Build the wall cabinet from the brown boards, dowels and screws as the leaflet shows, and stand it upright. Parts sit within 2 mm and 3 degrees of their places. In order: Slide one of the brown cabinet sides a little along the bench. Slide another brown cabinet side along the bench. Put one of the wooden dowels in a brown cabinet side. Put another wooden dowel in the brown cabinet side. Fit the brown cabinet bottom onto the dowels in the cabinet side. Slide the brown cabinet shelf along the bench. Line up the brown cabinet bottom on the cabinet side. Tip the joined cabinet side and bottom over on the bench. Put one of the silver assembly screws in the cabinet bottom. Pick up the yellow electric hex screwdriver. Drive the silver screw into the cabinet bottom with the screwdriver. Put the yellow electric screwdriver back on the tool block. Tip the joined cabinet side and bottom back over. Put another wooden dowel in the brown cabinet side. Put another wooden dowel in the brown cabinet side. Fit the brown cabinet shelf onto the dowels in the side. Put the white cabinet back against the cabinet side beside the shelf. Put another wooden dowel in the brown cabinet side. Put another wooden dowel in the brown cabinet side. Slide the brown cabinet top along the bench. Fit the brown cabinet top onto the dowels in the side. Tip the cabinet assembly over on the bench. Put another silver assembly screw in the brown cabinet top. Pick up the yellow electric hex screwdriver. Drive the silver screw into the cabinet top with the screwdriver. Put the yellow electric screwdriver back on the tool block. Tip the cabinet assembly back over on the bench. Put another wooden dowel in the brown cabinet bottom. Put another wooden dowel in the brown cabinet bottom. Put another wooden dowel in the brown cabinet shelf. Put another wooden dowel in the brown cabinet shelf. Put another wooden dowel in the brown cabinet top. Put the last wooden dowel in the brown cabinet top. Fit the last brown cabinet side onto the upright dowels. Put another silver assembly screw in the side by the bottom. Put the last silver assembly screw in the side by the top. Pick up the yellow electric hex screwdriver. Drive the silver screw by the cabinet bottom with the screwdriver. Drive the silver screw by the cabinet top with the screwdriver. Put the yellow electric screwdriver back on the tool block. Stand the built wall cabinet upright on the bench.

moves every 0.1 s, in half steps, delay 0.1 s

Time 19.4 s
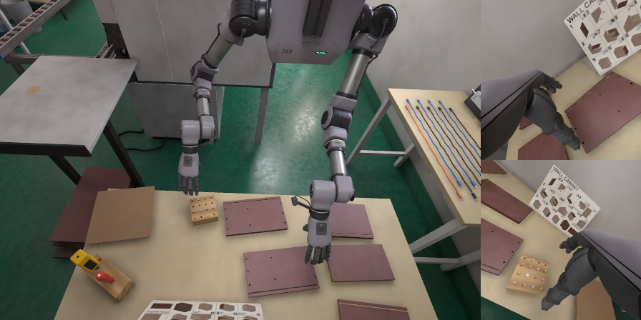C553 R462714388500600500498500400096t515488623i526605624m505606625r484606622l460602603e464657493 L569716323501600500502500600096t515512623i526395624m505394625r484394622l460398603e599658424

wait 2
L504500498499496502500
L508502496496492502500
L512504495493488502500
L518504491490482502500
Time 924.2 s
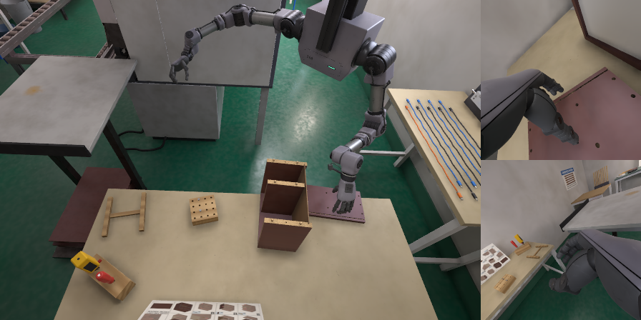C553 R426697543527550417405500469042t515518625i523576626m505576625r487576622l466576609e505644620 L624753390500600503510497599081t515502625i525407626m505404625r485405621l462405607e679711476

L508490540465500504500t500490500i500505499m500511500r501511500l501506502
L508492540465500504500t500491499i499507499m500511500r501511500l502508502
L508496540465500504500t500490500i499509500m500510500r501511500l502509502
L506500539466500503500t500490500i499510500m500505500r500505500l502509501
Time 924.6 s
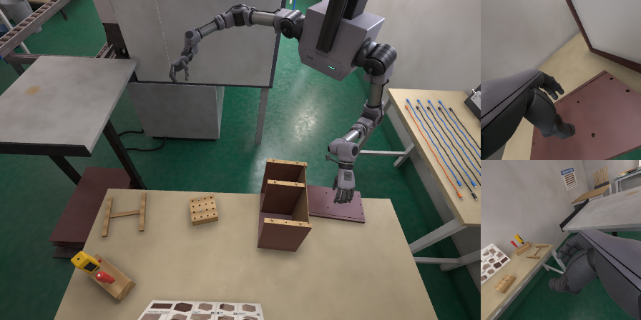C553 R426697543527550417405500469042t515518625i523576626m505576625r487576622l466576609e505644620 L625751398497597477510524597058t515490624i524415625m505418625r486419621l464414609e682710495

L508504538466500503500t500496500i499505500m500505500r500505500
L506508539466500503500t500498500i500505500m500505500l501504500
L508514540466502503500t500497500i500504500m500504500l501504500
L508520540465502504500t500498500i500502500m500501500
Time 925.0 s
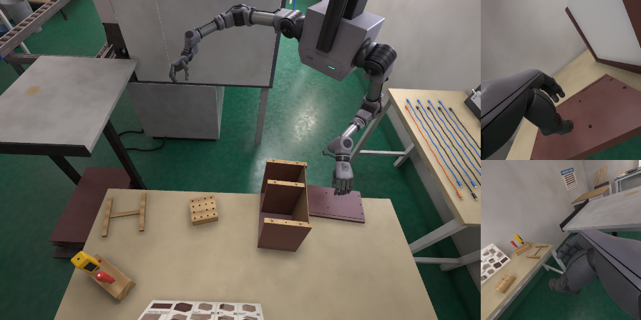C553 R426697543527550417405500469042t515518625i523576626m505576625r487576622l466576609e505644620 L627752405496588453509547588046t515484625i523423625m505424625r487424621l465422610e686706507

L508526540466502506500t500493499i500503500m500501500
L508530538468502504500t500499500i500501500
L508534538465502504500
L508536538465502504500
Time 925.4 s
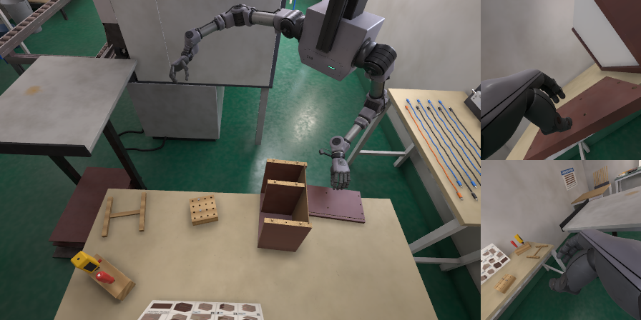C553 R426697543527550417405500469042t515518625i523576626m505576625r487576622l466576609e505644620 L628757413493573432509568573041t515481624i523425625m505425625r487424621l466423610e690703510

L506536536466502506500m500499500
L506536536466502506500
L504536535468502504500
L504530529473502504500
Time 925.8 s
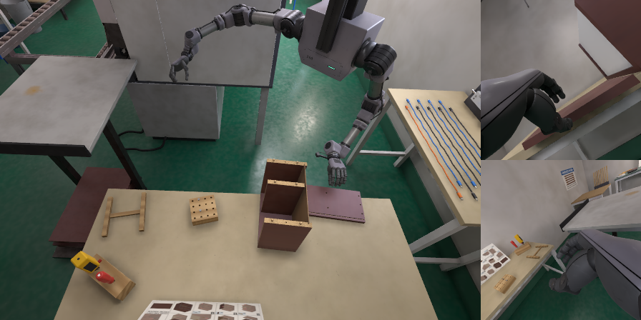C553 R426697543527550417405500469042t515518625i523576626m505576625r487576622l466576609e505644620 L630764420490554416506584553042t515482625i523425625m505424625r487424621l466423610e685706509

L503522521480500502500
L504512511489500501500
L500504503
hold
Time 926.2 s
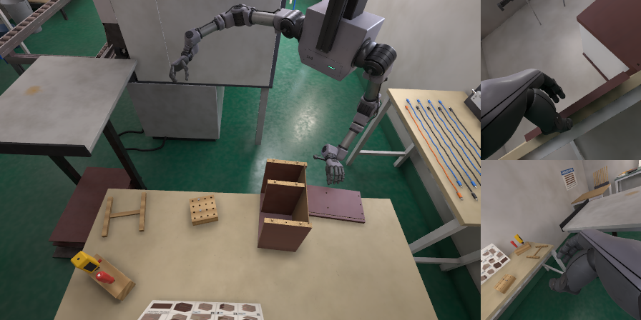C553 R426697543527550417405500469042t515518625i523576626m505576625r487576622l466576609e505644620 L630767423488545411506589544042t515482625i523425625m505424625r487424621l466424610e681708507

hold
hold
L499506486
L498510472501500498500
L495510459
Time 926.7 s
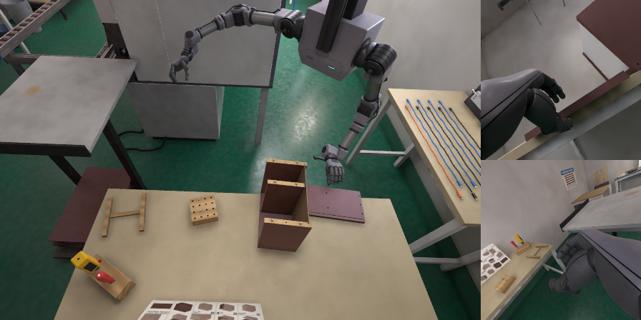C553 R426697543527550417405500469042t515518625i523576626m505576625r487576622l466576609e505644620 L630768421489545412506589545042t515482625i523425625m505424625r487424621l466424610e680709504

L495510456
L495506456
L497502461
L497500469
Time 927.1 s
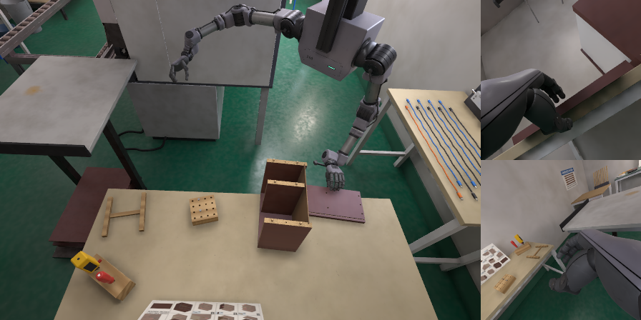C553 R426697543527550417405500469042t515518625i523576626m505576625r487576622l466576609e505644620 L629769412489545412506589545042t515482625i523425625m505424625r487424621l466424610e678711497

L498500477
L497500487
hold
hold
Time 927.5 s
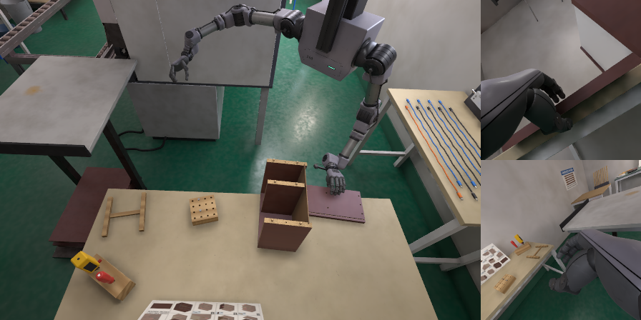C553 R426697543527550417405500469042t515518625i523576626m505576625r487576622l466576609e505644620 L628769408489546412506589545042t515482625i523425625m505424625r487424621l466424610e678711495

Lt500498500i500502500m500502500r500501500
Lt500495500i500505500m500505500r500505500l501504500
Lt500495500m500505500
Lt500495500i500505500m500505500r500505500l501504500
Lt500495500i500505500m500505500r500505500l501504500
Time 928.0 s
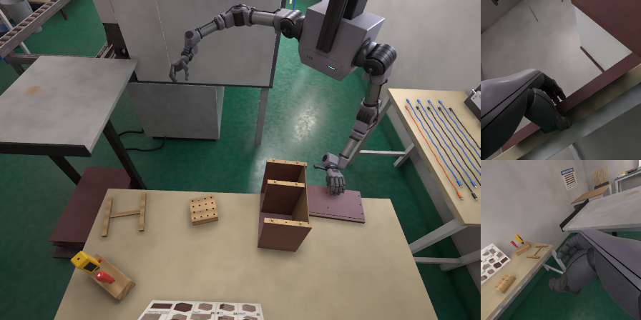C553 R426697543527550417405500469042t515518625i523576626m505576625r487576622l466576609e505644620 L628769408489546412506589545033t515477625i523429625m505429625r487428621l467427610e678711495

Lt500495500i500505500m500505500r500504500l501504500
Lt500495500i500505500m500505500r500504500l501504500
Lt500495500i500505500m500505500r500504500l501505500
Lt500499500i500501500m500501500r500505500l501506500
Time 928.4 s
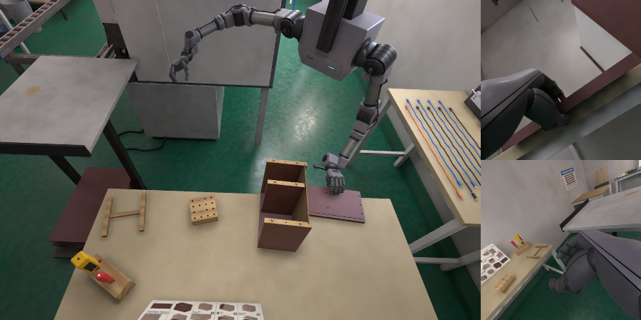C553 R426697543527550417405500469042t515518625i523576626m505576625r487576622l466576609e505644620 L628769408489546412506589545023t515473625i522435626m505435626r487434621l468432610e678711495

Lt502477492i499512496m500506497r501506500l501506500
Lt506456477i498523490m500512494
Lt509447463i497531484m500517491r501509497
L500502500503502500500t508451467i497531484m500519491r501511496
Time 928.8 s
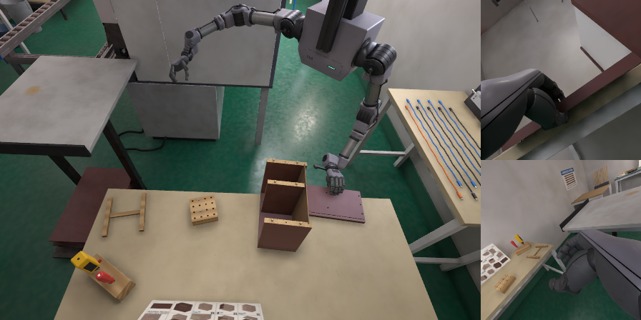C553 R426697543527550417405500469042t515518625i523576626m505576625r487576622l466576609e505644620 L628769408489544411506590544016t515466623i522436625m505434625r488437622l469438610e678712495

Li497532484l500501500
hold
Lm500520491
hold
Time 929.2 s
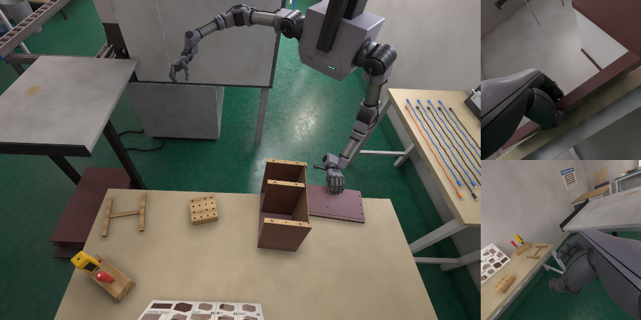C553 R426697543527550417405500469042t515518625i523576626m505576625r487576622l466576609e505644620 L628769408488543410506590542015t515465622i522436625m505434625r488437622l469439610e678712495

hold
hold
hold
L501498498511500499500t509454469
L500488497
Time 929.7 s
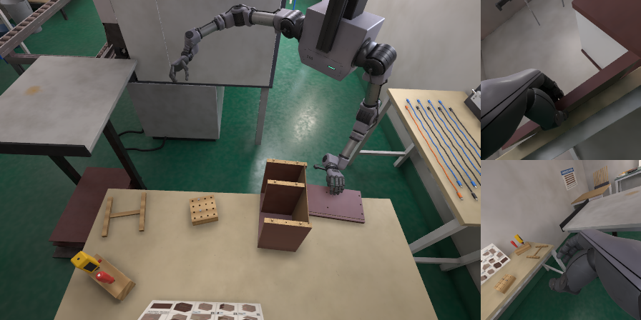C553 R426697543527550417405500469042t515518625i523576626m505576625r487576622l466576609e505644620 L628768408488543410507590542015t515465622i522436625m505434625r488437622l469440610e678711495

L500476494514500499500
L499468492516500500500
L500460487514498499500
L500456484513498497500
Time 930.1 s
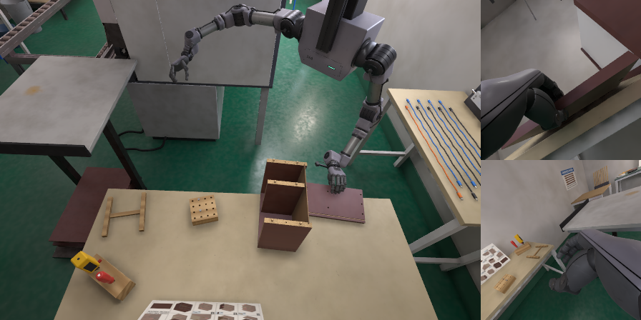C553 R426697543527550417405500469042t515518625i523576626m505576625r487576622l466576609e505644620 L628762407489549414507587549013t515465623i522438625m505437625r488438622l469440610e684709498

L498454480513500500500t509453468i498529485m500516492r501511495
L498454477510500501500
L498456472511500499500
L496456471514498499500
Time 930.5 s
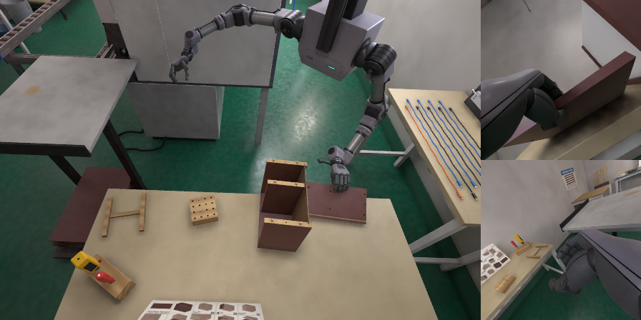C553 R426697543527550417405500469042t515518625i523576626m505576625r487576622l466576609e505644620 L627753402489557418508582556011t515465623i522439624m505438624r488439621l469439610e689706499

L497456469523498498500r501510496l500502499
L499460467531498497500
L497462466535498496500
L496464465535498496500t509454469l500503499
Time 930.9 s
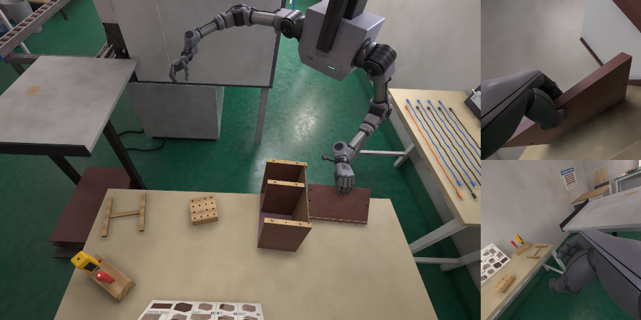C553 R426697543527550417405500469042t515518625i523576626m505576625r487576622l466576609e505644620 L627745396491574433510567573011t515465622i522439624m505438624r488439621l469440609e692705497

L495470462535498496500
L495472459535498496500
L495476456535500496500l499501500
L495480456536500494500
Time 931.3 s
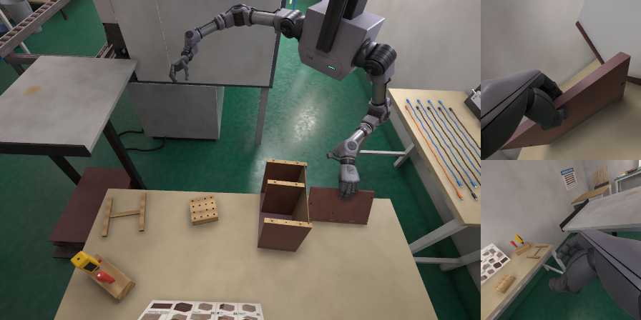C553 R426697543527550417405500469042t515518625i523576626m505576625r487576622l466576609e505644620 L626740388493589454512546588011t515465622i522439624m505439624r488440621l469441609e689707490

L495484456536498494500
L493488455536498494500
L492490454538500495500
L495494454539500494500
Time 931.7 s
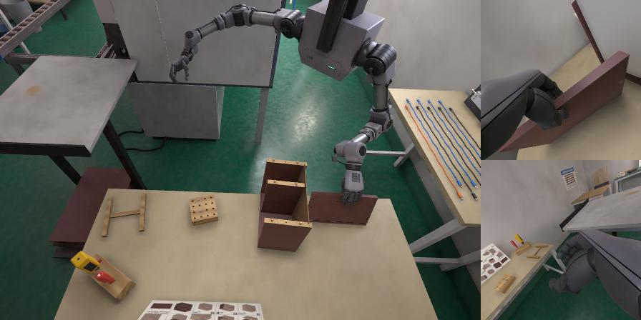C553 R426697543527550417405500469042t515518625i523576626m505576625r487576622l466576609e505644620 L624737380497598480513521597011t515465623i522438624m505439624r488441621l469441609e686707472

L496498455536498494500
L495502459534498494500
L496504468528498495500
L498506475522498495500
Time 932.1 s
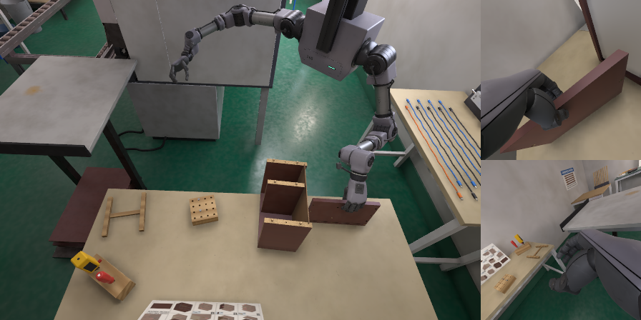C553 R426697542527550417405500469042t515518625i523576626m505576625r487576622l466576609e505644620 L623735372500600503514497599011t515465623i522438624m505439624r488441621l469441609e681704454

L500508487515498497500
L501510496507498498500
hold
hold
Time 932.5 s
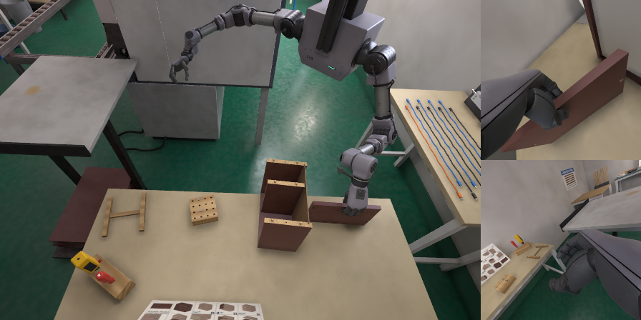C553 R426697542527550417405500469042t515518625i523576626m505576625r487576622l466576609e505644620 L623735370501600509514491599011t515465622i522438624m505439624r488441621l469441609e679703451

hold
L499498502500500500500
hold
hold
hold
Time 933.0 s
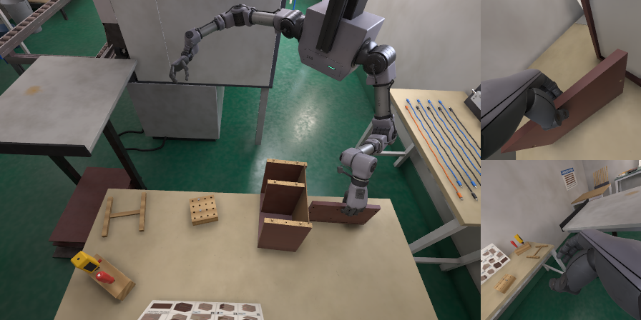C553 R426697543527550417405500469042t515518625i523576626m505576625r487576622l466576609e505644620 L622735371501600509514491599011t516465623i522438624m505439624r488441621l469441609e679703451

hold
Lt507454470m500513494l500501500
L500496500
L500498500500500500500
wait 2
L500500500t506459477i498525488m500512494
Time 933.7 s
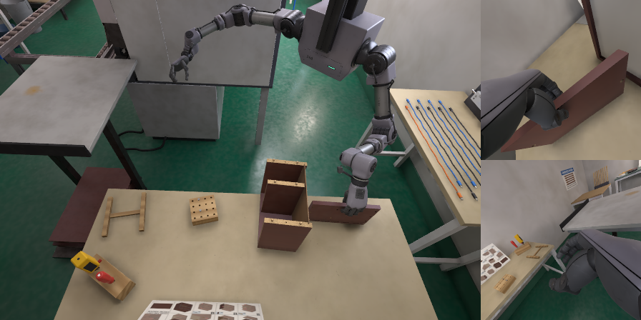C553 R426697543527550417405500469042t515518625i523576626m505576625r487576622l466576609e505644620 L622735371501600509514491599012t515466623i522438624m505439624r488441621l470442609e679703451

Lt502481493i499511496m500505498r500503499
Lt500501500i500499500m500499500r500499500
Ll500499500
Lm500499500r500499500l500498500
Lt500500499i500499500m500499500r500499500
Lt500501500i500498500m500498500r500498500l499497500
Lt500506500i501494500m500494500r499494500l498493500
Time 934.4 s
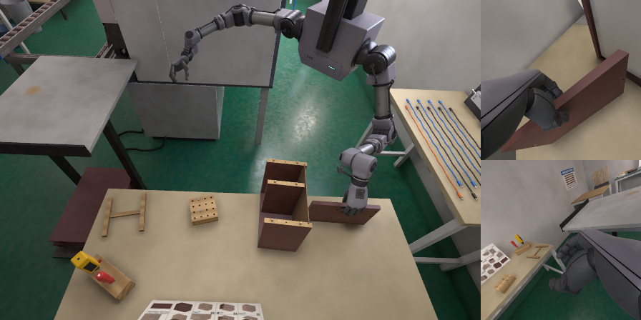C553 R426697543527550417405500469042t515518625i523576626m505576625r487576622l466576609e505644620 L622735371501600509514491599017t515468623i522436625m505437624r488438621l469440609e679703451

Lt500511501i501489500m500490500r499490500l498489501
Lt500513501i501488501m500488501r499488501l497487501
Lr499491501l498490500
Li500498501m500497501
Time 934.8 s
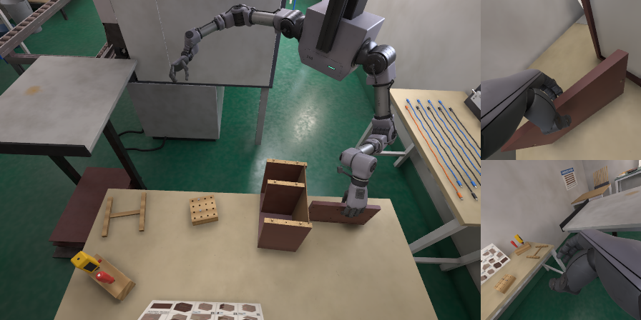C553 R426697543527550417405500469042t515518625i523576626m505576625r487576622l466576609e505644620 L622735371501600509514491599040t515480624i523424625m505425625r487427622l466427610e679703451

Li500501500r500498500
hold
hold
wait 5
R502510486507494501500 L503490500501498498500
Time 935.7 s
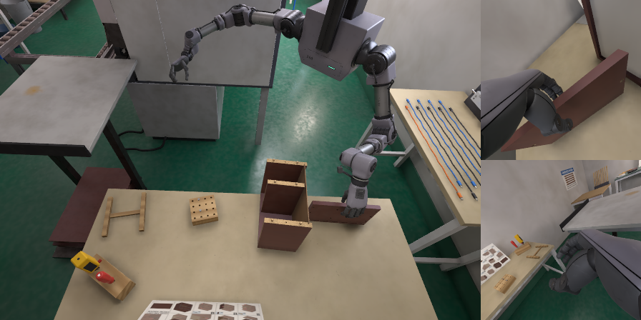C553 R426697543527550417405500469042t515518625i523576626m505576625r487576622l466576609e505644620 L622735371501600509514491599044t515483624i523424626m505424626r487423622l466423609e679703451

R503522469516488503500 L506480500
R514530446520484507500 L504462498
R526532435522482511500 L503450503498504499500
R537530431524480512500 L498444512494512498500
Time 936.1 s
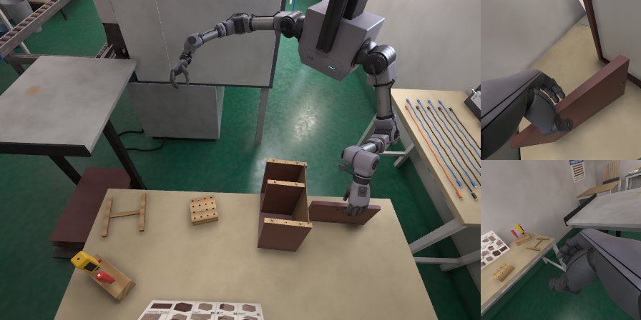C553 R429703533533562429409501458042t515518625i523576626m505576625r487576622l466576609e506659615 L623728371502600508514491599044t515483624i523424626m505424626r487423622l466423609e681701448

R545528434524480515500 L498450522490520497500
R551528436523480516500 L497458529487526494500
R556528437523480516500 L497462529487526494500
R558528437524482518500 L496470523490522497500
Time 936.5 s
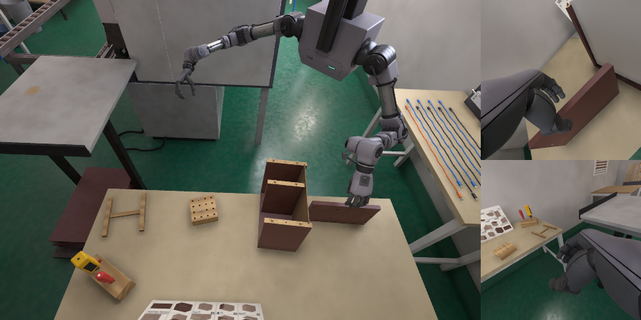C553 R440710519535576446416500445042t515518625i523576626m505576625r487576622l466576609e509673609 L623718376506600498531500595044t515483624i523424626m505424626r487423622l466423609e689697447

R561526439523482519500 L499478517493516496500
R566526443522484521500 L499488510
R569522446523486522500
R571520450523490522500
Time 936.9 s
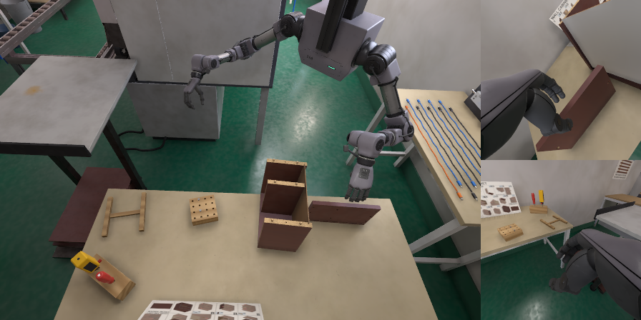C553 R454716508528589464423498436042t515518625i523576626m505576625r487576622l466576609e516689598 L622715378508600494537502593044t515483624i523424626m505424626r487423622l466423609e692695447

R575516454523492525500
R577512461525494523500 L501500498500502500500
R582506467525496523500 L500500500
R584498474526496522500
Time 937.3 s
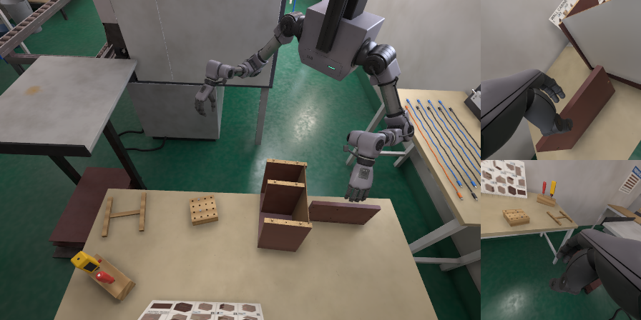C553 R470718499513597481427497432042t515518625i523576626m505576625r487576622l466576609e532707579 L622715378508600494538502592044t515483624i523424626m505424626r487423622l466423609e693694447

R587492484527494520500
R576490491524492515500
R559490498518492510500
R528494500512496505500
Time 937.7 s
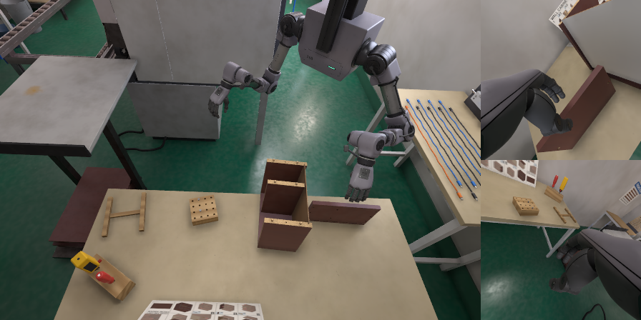C553 R485716497502600497430499429042t515518625i523576626m505575625r487576622l466576609e553715557 L623715378508600494538502592044t515483624i523424626m505424626r487423622l466423609e693694447

hold
hold
hold
R502500501
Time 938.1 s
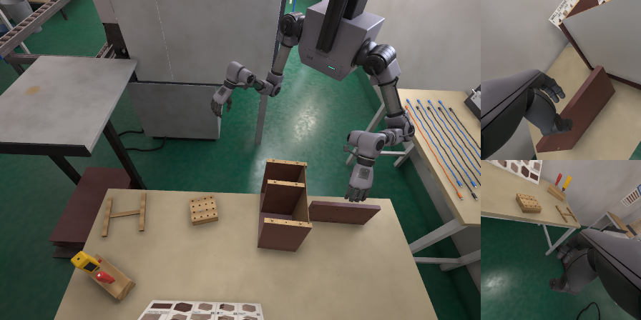C553 R486716497501600500430501429042t515518625i523576626m505575625r487576622l466576609e554715554 L622715378508600494538502592044t515483624i523424626m505424626r487423622l466423609e693694447

R500492500e500492503 L500492500e502492501
R500478500e500478503 L500478500e502476501
R500462500e499464502 L500462500e500462500
R500452500e496458499 L500450500e503454497
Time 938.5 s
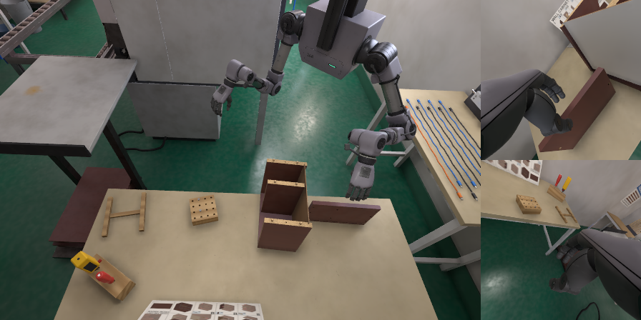C553 R487712498502600500430501429042t515518625i523576626m505575625r487576622l466576609e554710554 L622711378508600494538502592044t515483624i523424626m505424626r487423622l466423609e693689447

R500446500e494456495 L500444500e505448491
R500452500e497458497 L500454500e504454495
R500458500e500458500 L500460500e500460500
R500460500e500458503 L500460500e499460502
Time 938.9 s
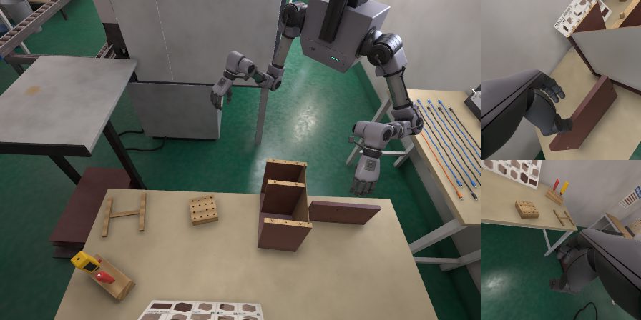C553 R486701498501600500430501429042t515518625i523576626m505575625r487576622l466576609e553701553 L622700378508600494538502592044t515483624i523424626m505424626r487423622l466423609e694679446

R500462500e500460503 L500460500e499460502
R500460500e500458500 L500458500e500458500
R500460500e502458501 L500460500e500458503
R500468500e505460507 L500470500e496466507
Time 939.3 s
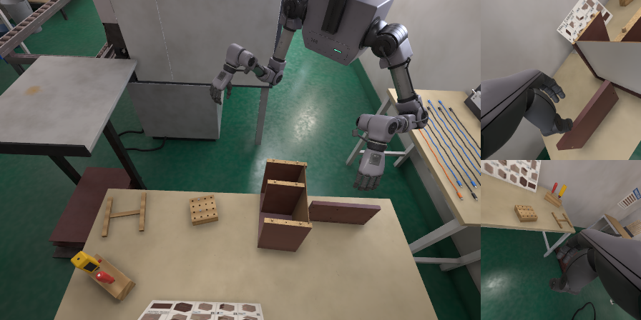C553 R486692498501600500430501429042t515518625i523576626m505575625r487576622l466576609e554692553 L622691378508600494538502592044t515483624i523424626m505424626r487423622l466423609e694670446

R500484500e505474507 L500484500e495480509
L500496500
hold
hold
